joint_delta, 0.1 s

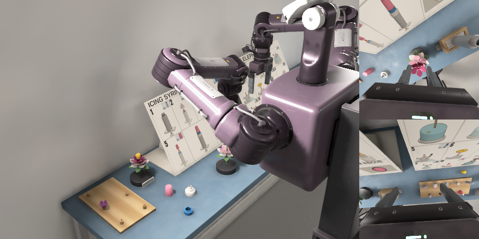R joints 138 58 -139 96 -81 22 118, 478 -388 197, 0 0 -100, 3 -100 0, 110. L joints 114 5 -106 107 -70 19 158, 370 -48 142, 0 0 -100, -56 -83 0, 39. Torso joints 743. Base. Camera -390 903 922, 63 -59 -50, -70 -72 -3

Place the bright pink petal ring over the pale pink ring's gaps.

L497499499500501497501496 B500500500
